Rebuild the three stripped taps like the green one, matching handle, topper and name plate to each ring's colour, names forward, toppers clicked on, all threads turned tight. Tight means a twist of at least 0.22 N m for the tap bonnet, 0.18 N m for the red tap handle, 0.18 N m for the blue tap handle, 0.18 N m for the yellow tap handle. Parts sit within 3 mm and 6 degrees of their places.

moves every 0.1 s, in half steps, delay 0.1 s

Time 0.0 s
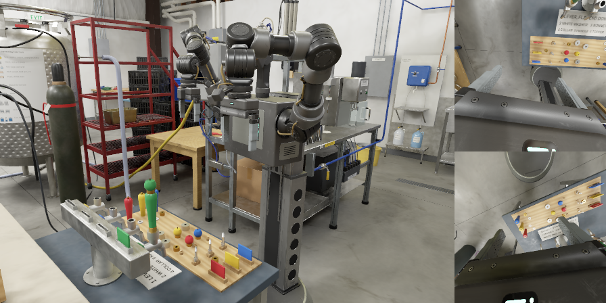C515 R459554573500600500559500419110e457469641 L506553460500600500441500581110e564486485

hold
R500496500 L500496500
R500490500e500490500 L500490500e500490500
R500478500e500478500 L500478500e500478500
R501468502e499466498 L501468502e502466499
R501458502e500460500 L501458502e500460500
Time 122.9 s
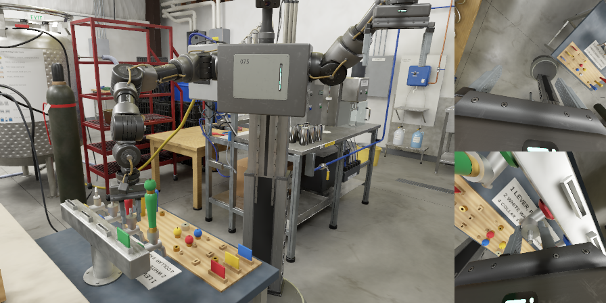C515 R425618472500600500401500484033e413517523 L596499442500600500405500531110e628432496

R501500502500626500500
R501500502500624500500
R501500502500626500500
R501500502500626500500
R501500502500628500500e499520508
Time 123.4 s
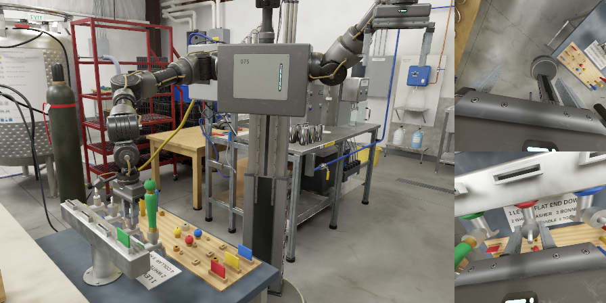C515 R425618472500600500434500575033e412523525 L596499442500600500405500531110e628432496

R501500502500626500500
R501500502500626500500
R501500502500626500500e501516507
R501500502500626500500e501508502
R501500502500626500500e500500500
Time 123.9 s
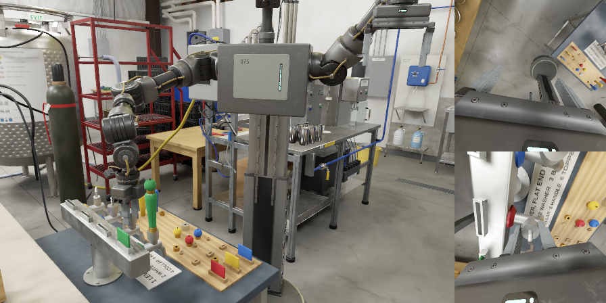C515 R425618472500600500549500587033e412528527 L596499442500600500405500531110e628432496

R501500502500626500500
R501500502500626500500e498500501
R500500500500624500500e500496497
R500500500500626500500e500498500
R500500500500628500500e500500500
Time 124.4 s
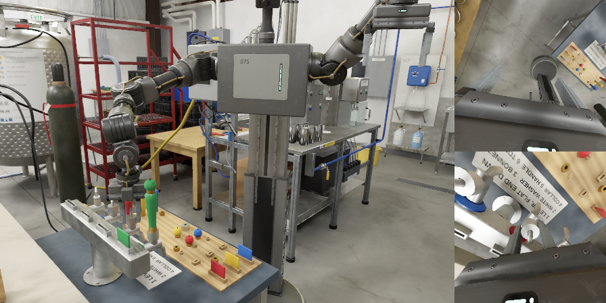C515 R425618472500600500600500495033e412528527 L596499442500600500405500531110e628432496

R500500500500626500500
R500500500500598500500
R500500500500552500500
R500500500500516500500
hold
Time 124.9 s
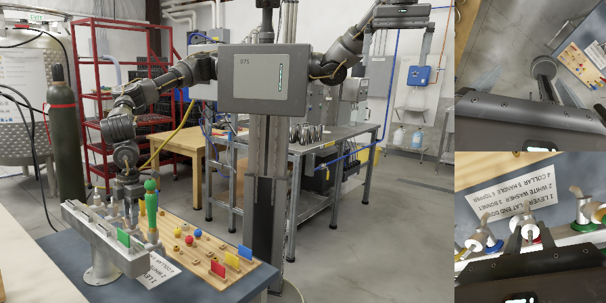C515 R425618472500600500567500426033e412530528 L596499442500600500405500531110e628432496

hold
R500500500500500500510
R500500500500500500509
hold
hold
hold
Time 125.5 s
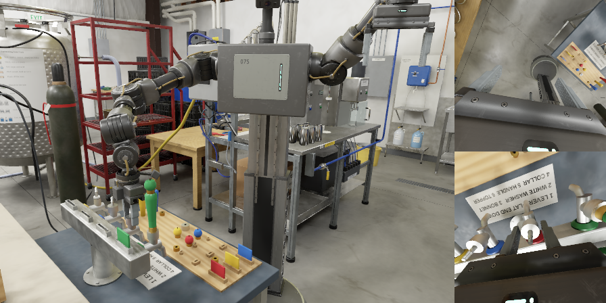C515 R425619472500600500566500425042e412530528 L596499442500600500405500531110e628432496

hold
R501500502500474500500e497488497
R501500502500426500500
R498498501500388500500
R498498501500376500500
R500500500500374500500
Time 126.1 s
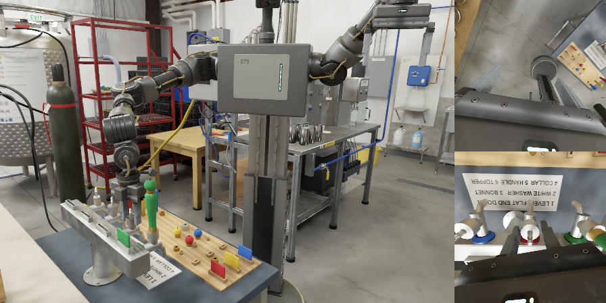C515 R425619473500600500592500461042e412527527 L596499442500600500405500531110e628432496

R500500500500376500500e501470489
R500500500500374500500
R500498500500374500500
R500500500500374500500
R500500500500374500500
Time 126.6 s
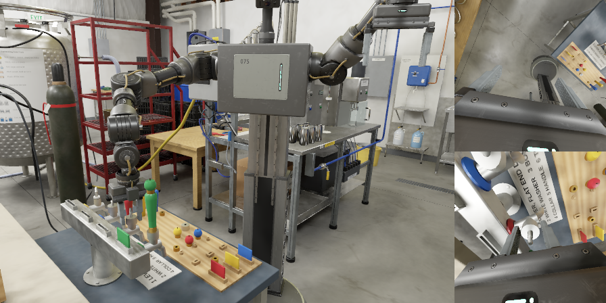C515 R425619473500600500568500574042e412520524 L596499442500600500405500531110e628432496

R500498500500374500500
R500498500500376500500e507470486
R500498500500376500500
R500500500500374500500
R500500500500376500500
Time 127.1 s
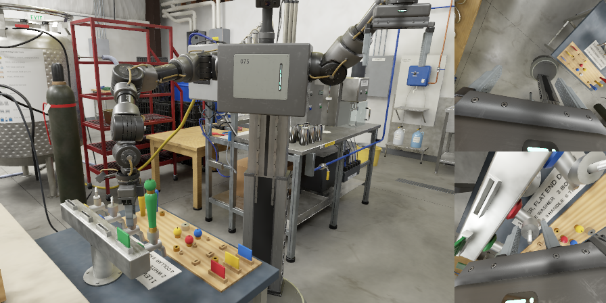C515 R425618473500600500463499593042e414513521 L596499442500600500405500531110e628432496

R500500500499376498500e503484495
R501500502499374498500e498492501
R500500500500376500500e500500503
R500500500498374501500e499504498
R500500500500374500500e500500503
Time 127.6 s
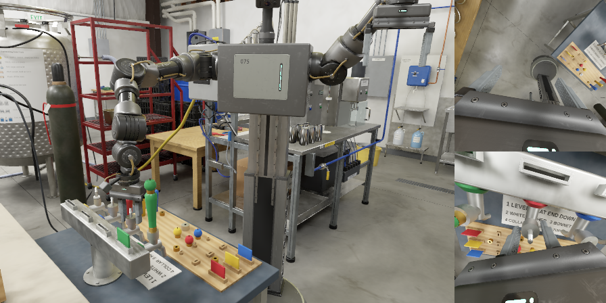C515 R425618473500600500402500519042e414511520 L596499442500600500405500531110e628432496

R500500500500374500500e500500500
R500500500500374500500e500500500
R500500500500402500460e500502500
R500498500500450500460
R498500501500484500460
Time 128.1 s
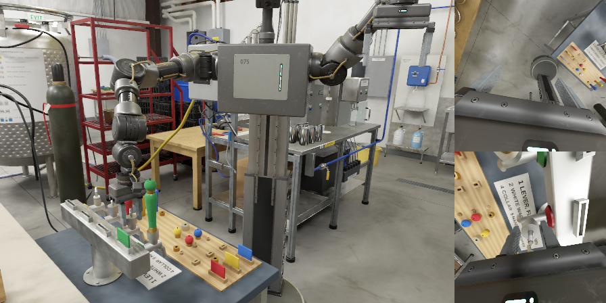C515 R425618472500600500438500421040e414511520 L596499442500600500405500531110e628432496

R498500501500498500467
hold
hold
R500500503500528500500
R501500502500574500500
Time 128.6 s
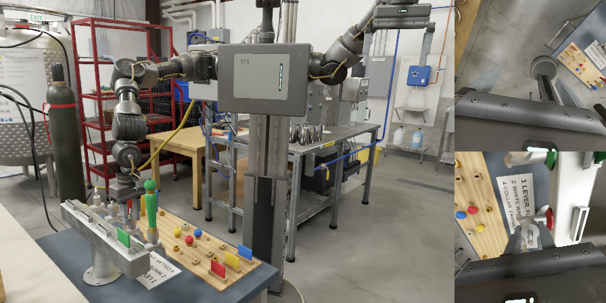C515 R425618472500600500440500420033e414511520 L596499442500600500405500531110e628432496

R501500502500610500500
R501500502500626500500
R501500502500626500500
R501500502500626500500
R501500502500626500500
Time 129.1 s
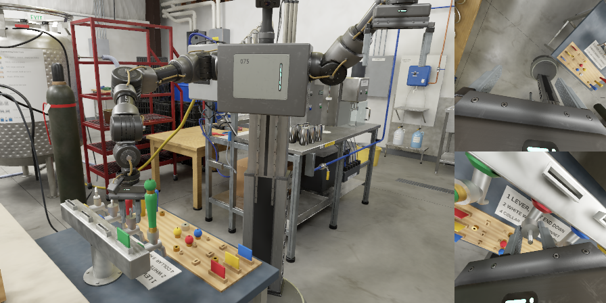C515 R425619472500600500402500518033e412518523 L596499442500600500405500531110e628432496

R501500502500626500500
R501500502500626500500
R501500502500626500500
R501500502500626500500
R501500502500626500500
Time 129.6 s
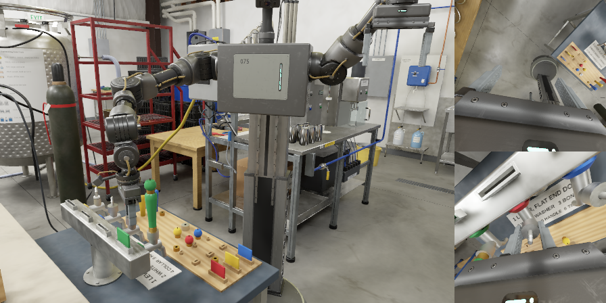C515 R425619472500600500462500593032e412524526 L596499442500600500405500531110e628432496

R501500502500626500500
R501500502500626500500e499512506
R501500502500624500500e500502500
R501500502500626500500e498498501
R501500502500626500500e500502500
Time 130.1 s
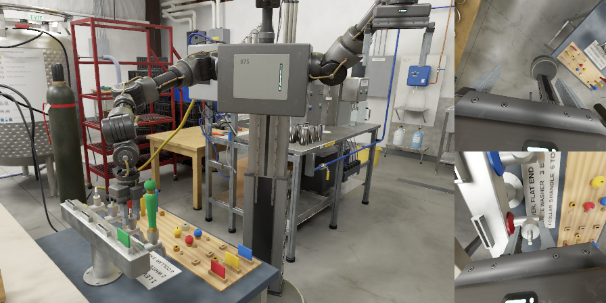C515 R425619472500600500567500575032e412528527 L596499442500600500405500531110e628432496

R500500500500628500500e500500500
R500500500500486500500e500500500
R501500502500434500500
hold
hold
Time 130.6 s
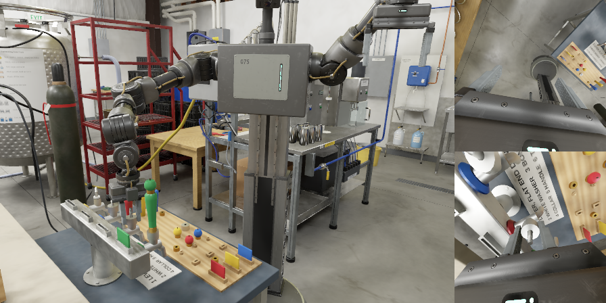C515 R425619472500600500585500553033e412528527 L596499442500600500405500531110e628432496

hold
R500498500500498500510
R500498500500500500509
hold
R500500500
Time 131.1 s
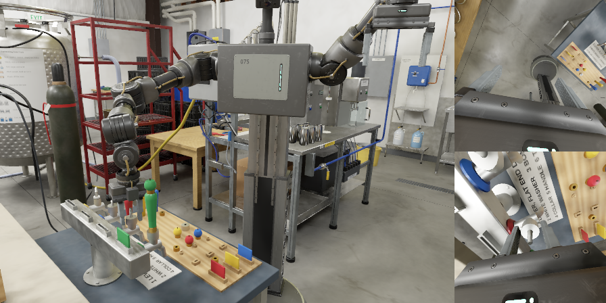C515 R425619472500600500584500554042e412528527 L596499442500600500405500531110e628432496

R500500500500502500500
R500500500500526500500
R500500500500556500500e502498499
R500500500500572500500
R500500500500574500460e500498500
R501500502500548500460
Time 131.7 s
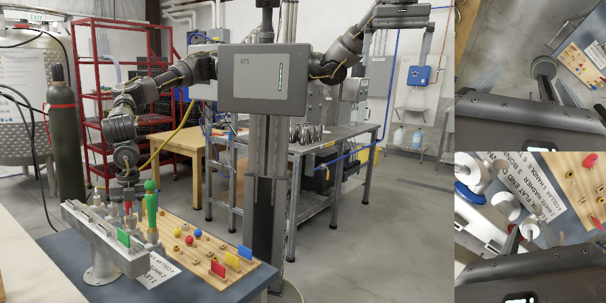C515 R425619472500600500598500518042e412528527 L596499442500600500405500531110e628432496

R500498500500520500460
R502498499500504500490
R502498499500496500490
R502498499500460500490
R502498499500416500500
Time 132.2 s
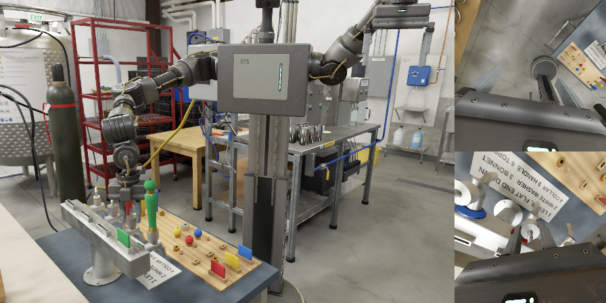C515 R425619472500600500600500506033e412528527 L596499442500600500405500531110e628432496

R501498502500388500500
R500498500500382500500
R500498500500384500500e500472490
R500498500500382500500
R500498500500382500500
